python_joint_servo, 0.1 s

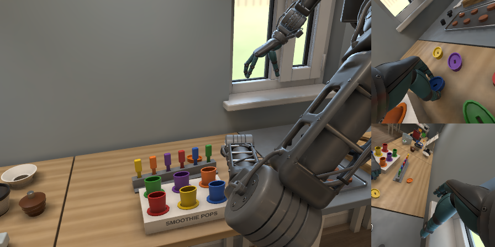R joints 2 138 -39 138 36 4 70, 354 -379 293, 0 0 -100, 91 42 0, 96, tips 15 -12 123, 21 106 124, 4 106 125, -13 107 122. L joints 30 37 -79 108 40 -43 -6, 327 -1 17, 1 1 -100, -26 97 0, 23, tips 16 -20 125, 15 -71 125, 6 -44 74, -10 -40 66. Torso joints 523. Base. Camera 150 740 568, 41 -82 -40, -90 -43 -4
right.servo_j([0.042, 2.415, -0.674, 2.417, 0.637, 0.065, 1.220])
right.gripper.move(0.096)
right.move_thumb(0.015, -0.012, 0.123)
right.move_index(0.021, 0.106, 0.124)
right.move_middle(0.004, 0.106, 0.125)
right.move_ring(-0.013, 0.107, 0.122)
left.servo_j([0.523, 0.645, -1.373, 1.884, 0.692, -0.751, -0.097])
left.gripper.move(0.023)
left.move_thumb(0.016, -0.020, 0.125)
left.move_index(0.015, -0.071, 0.125)
left.move_middle(0.006, -0.044, 0.074)
left.move_ring(-0.010, -0.040, 0.066)
torso.move(0.523)
base.move(0.000, 0.000, 0.000)

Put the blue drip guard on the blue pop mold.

left.gripper.move(0.007)
left.move_thumb(0.016, -0.024, 0.124)
left.move_index(0.015, -0.068, 0.125)
